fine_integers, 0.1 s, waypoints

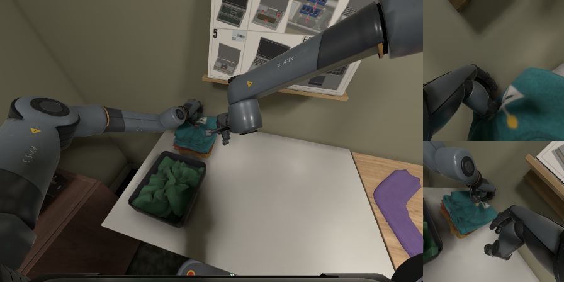R 530 -44 156, 8 1 -100, 98 17 8, 37, tips 17 20 123, 26 73 125, 6 74 124, -15 73 121. L 757 68 74, 44 -16 -88, -83 31 -47, 28, tips 17 -24 123, 25 -69 124, 6 -68 124, -14 -68 121. Base. Head 0 49. Camera 128 0 588, 66 0 -75, 0 -100 0
53039,-4445,15634,19963,23592,892,3683,1683,2008,12316,2593,7330,12457,560,7353,12435,-1494,7336,12112,75656,6775,7431,-15965,22993,-5712,2814,1690,-2388,12308,2550,-6861,12436,560,-6843,12433,-1447,-6803,12057,0,0,0,1,8494

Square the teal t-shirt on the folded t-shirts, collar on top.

53023,-4430,15629,19964,23592,887,3698,1697,2017,12318,2616,7416,12463,560,7480,12408,-1530,7351,12117,75447,6866,7625,-15967,23031,-5591,3042,1640,-2062,12374,2528,-6926,12423,560,-6859,12413,-1435,-6792,12067,-11,0,7,114,8509
